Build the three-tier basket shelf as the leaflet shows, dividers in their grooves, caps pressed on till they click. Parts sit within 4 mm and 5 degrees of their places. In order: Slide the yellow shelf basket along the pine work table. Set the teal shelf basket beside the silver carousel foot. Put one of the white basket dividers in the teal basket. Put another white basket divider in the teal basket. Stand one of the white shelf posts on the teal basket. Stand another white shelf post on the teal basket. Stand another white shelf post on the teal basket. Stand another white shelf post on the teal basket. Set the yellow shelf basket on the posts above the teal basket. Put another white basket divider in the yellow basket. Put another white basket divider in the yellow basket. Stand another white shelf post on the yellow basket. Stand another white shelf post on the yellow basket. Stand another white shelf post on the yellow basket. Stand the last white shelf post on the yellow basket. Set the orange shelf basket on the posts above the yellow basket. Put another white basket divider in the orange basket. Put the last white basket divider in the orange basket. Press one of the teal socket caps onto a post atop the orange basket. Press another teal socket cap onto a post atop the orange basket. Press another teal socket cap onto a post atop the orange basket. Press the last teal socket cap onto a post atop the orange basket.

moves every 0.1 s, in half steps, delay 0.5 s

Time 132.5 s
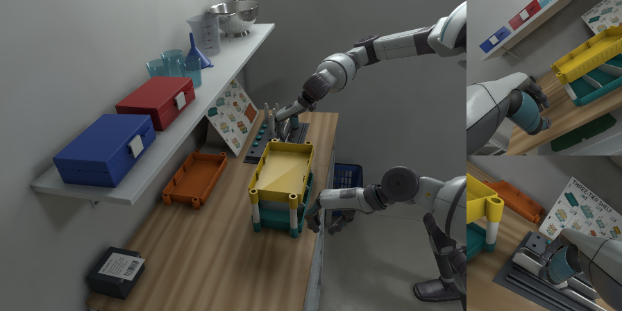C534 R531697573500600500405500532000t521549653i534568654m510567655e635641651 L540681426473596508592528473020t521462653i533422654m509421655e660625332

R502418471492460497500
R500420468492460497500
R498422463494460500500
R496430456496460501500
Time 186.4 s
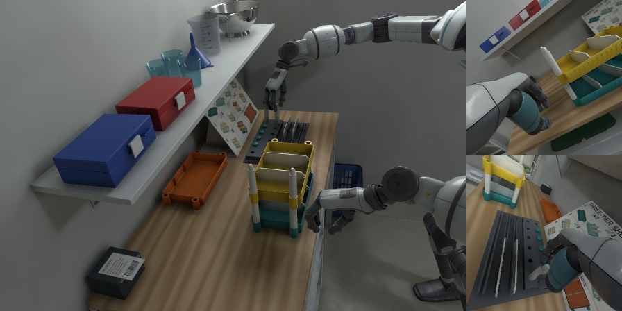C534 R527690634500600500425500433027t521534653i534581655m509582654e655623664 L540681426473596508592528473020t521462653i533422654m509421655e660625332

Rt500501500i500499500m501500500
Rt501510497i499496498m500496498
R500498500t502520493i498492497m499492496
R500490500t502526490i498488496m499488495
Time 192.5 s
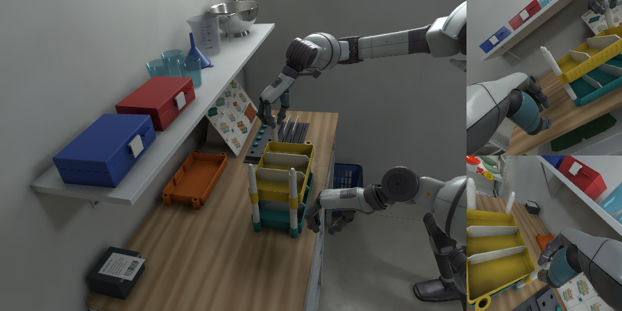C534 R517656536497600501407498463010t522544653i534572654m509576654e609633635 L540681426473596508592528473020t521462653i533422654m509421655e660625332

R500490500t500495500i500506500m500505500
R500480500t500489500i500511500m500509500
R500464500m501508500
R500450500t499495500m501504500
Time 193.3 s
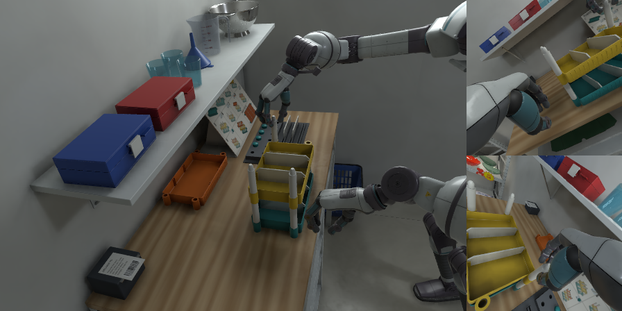C534 R517652536497600501407498463032t522533653i534584655m508586654e608632634 L540681426473596508592528473020t521462653i533422654m509421655e660625332

R488518591498510499500
R491532607500510500500
R495538614501510498500
R496540615501512498500e568492553
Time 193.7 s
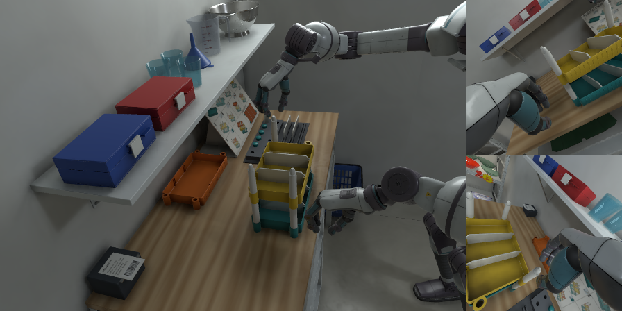C534 R517643539497600501407497464033t521531653i533585655m509585654e608627636 L540681426473596508592528473020t521462653i533422654m509421655e660625332

R497542613498512499500e568490549
R499542614500512500500e569486547
R499542614501510498500
R499540614501512498500
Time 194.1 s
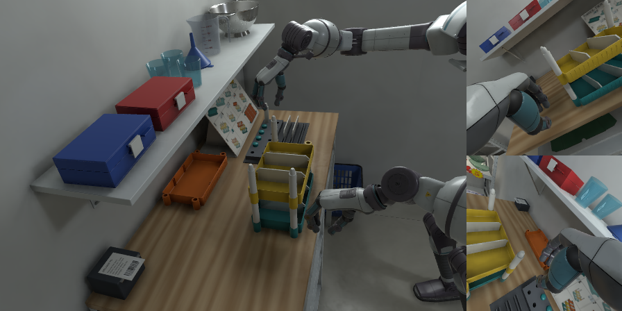C534 R515648560497600501405498470033t521531653i533585655m509585654e619627645 L540681426473596508592528473020t521462653i533422654m509421655e660625332

R499542614498512499500
R499542614500512500500
R499540614500510500500
R499540614501510498500
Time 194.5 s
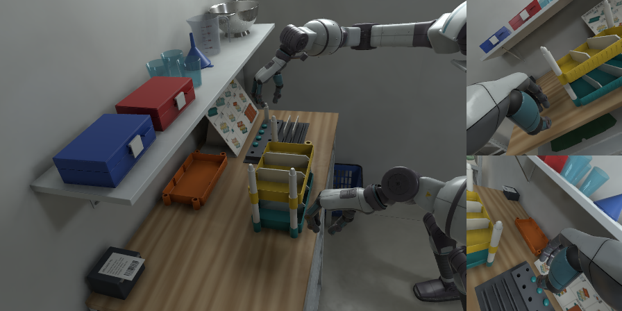C534 R515656582498600501403499478033t521531653i533585655m509585654e633624654 L540681426473596508592528473020t521462653i533422654m509421655e660625332

R499540614501512498500e540480520
R497538613500512500500
R499536608500512500500
R499534595500510500500
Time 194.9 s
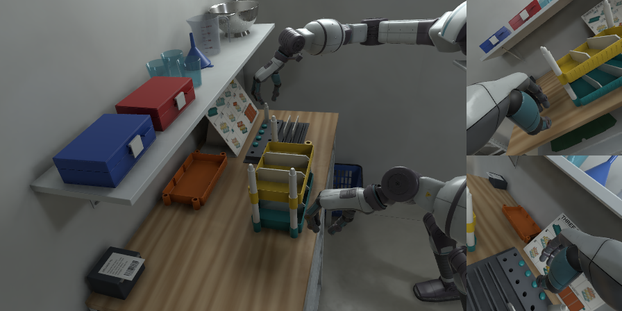C534 R515664605499600500401499485033t521531653i533585655m509585654e643622660 L540681426473596508592528473020t521462653i533422654m509421655e660625332

R501532572
R498530542500504500500
R499526516
R499512504
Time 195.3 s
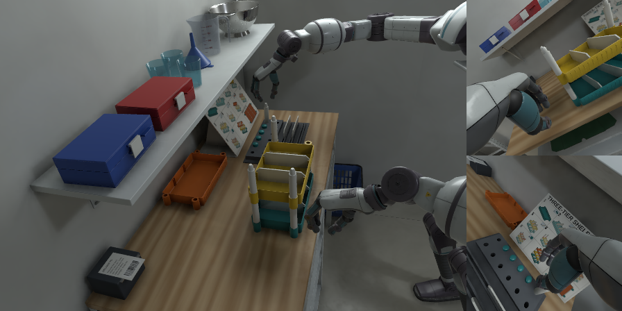C534 R515672627500600500400500493033t521531653i533585655m509585654e651620663 L540681426473596508592528473020t521462653i533422654m509421655e660625332

hold
hold
hold
R501514498
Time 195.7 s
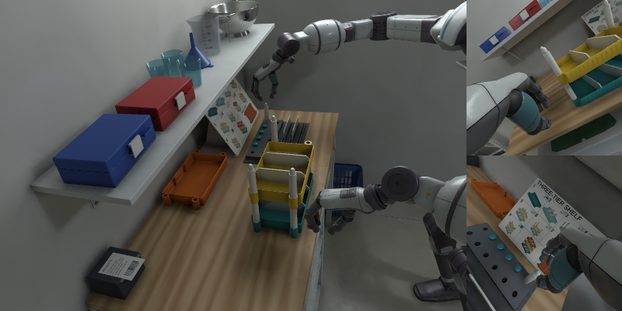C534 R515678638500600499400500496033t521531653i533585655m509585654e652620664 L540681426473596508592528473020t521462653i533422654m509421655e660625332

R501526498
R501538498
R501538498
R501538498
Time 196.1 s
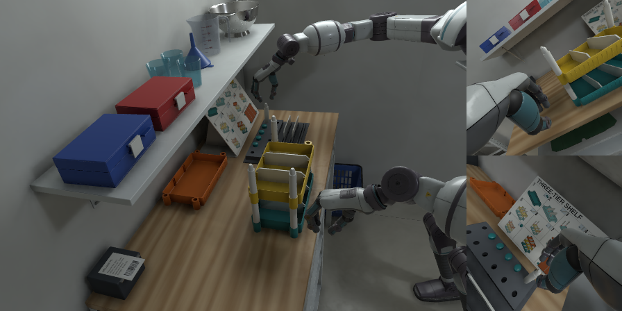C534 R515678638500600500400500497033t521531653i533585655m509585654e653620664 L540681426473596508592528473020t521462653i533422654m509421655e660625332

R500534500t500502500i500498500m500498500
R500530500t500505500i500495500m500495500
R500526500i500495500m500495500
R500516500t500504500i500494500m500495500
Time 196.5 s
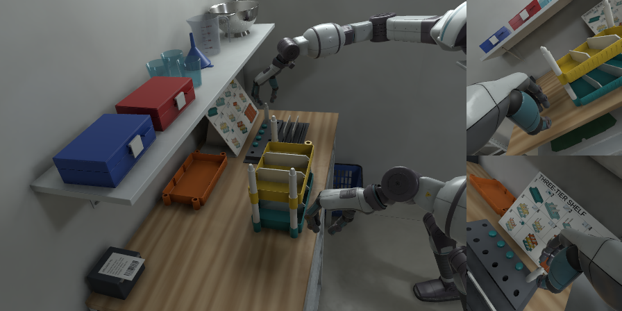C534 R515685637500600500400500497033t521531653i533585655m509585654e652622663 L540681426473596508592528473020t521462653i533422654m509421655e660625332

Rt500504500i500494500m500495500
Rt500504500i500494500m500495500
Rt500504500i500494500m500495500
Rt500499500i500494500m500498500
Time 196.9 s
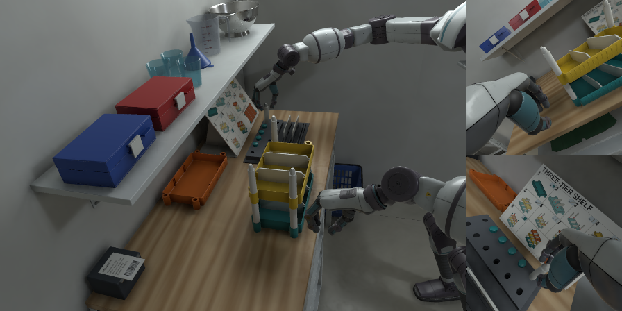C534 R515691637500600500400500497025t521535653i533581655m509581654e652624663 L540681426473596508592528473020t521462653i533422654m509421655e660625332

Rt500504499i500497499m500498499
Rt501515495i499495497m499494497
R500498500t502521494i499493497m499492497
R500490500t502518494
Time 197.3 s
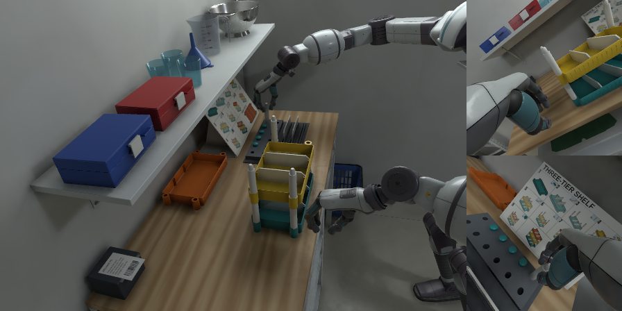C534 R515692637500600500400500497015t521539653i533574655m509575655e652624663 L540681426473596508592528473020t521462653i533422654m509421655e660625332

R500480500t502517495m500492496
R500472500i498492497m500491496
R500468500
R500470500t501517495m499490496
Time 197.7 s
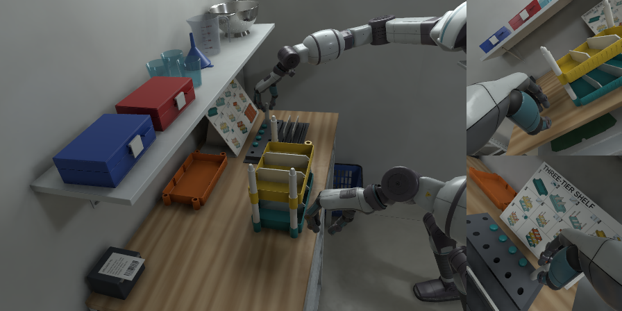C534 R515692637500600500400500497011t521541653i534572654m509574654e652624663 L540681426473596508592528473020t521462653i533422654m509421655e660625332

R500476500
R500486500
hold
hold
